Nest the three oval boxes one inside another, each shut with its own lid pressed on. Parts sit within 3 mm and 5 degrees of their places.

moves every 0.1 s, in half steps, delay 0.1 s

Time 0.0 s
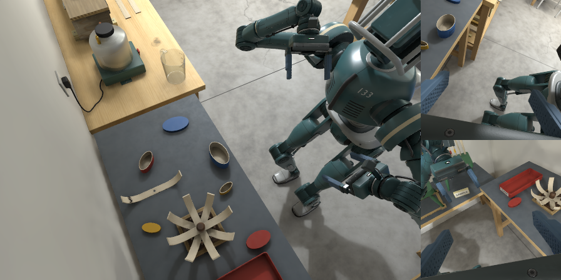C560 R576670401498551414400495499110e537695482 L597703343461562568582490556110e671722295

hold
L504498494
L508494484
L513492469
L520496453
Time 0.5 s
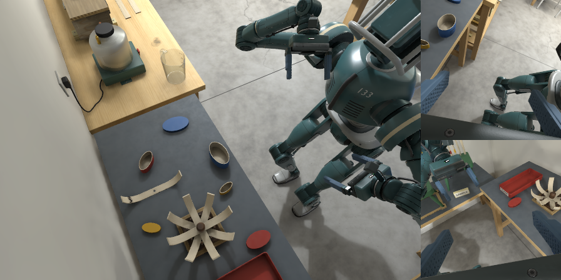C560 R576670401498551414400495499110e537695482 L599702339461562568582490556110e672722296

L521502450
L517508463
L509508479
hold
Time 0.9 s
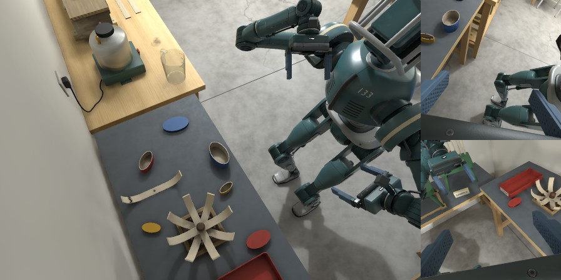C560 R576670401498551414400495499110e537695482 L602703332461562568582490556110e673725297

hold
L500500500
B503499499
B512496497
B525493494
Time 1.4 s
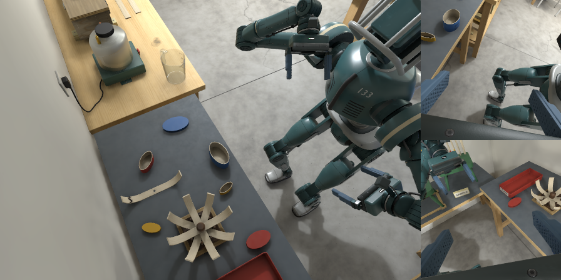C560 R575670401498551414400495500110e535695482 L601703331461562568582490556110e671725297

B538489490
B548486487
B555483486
B560481485
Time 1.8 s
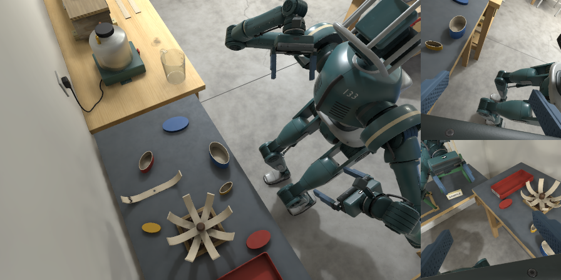C560 R557670401495551414400495503110e518695484 L581703331463562569584490554110e648725294

B563480484
B563481483
B560482484
B554484486
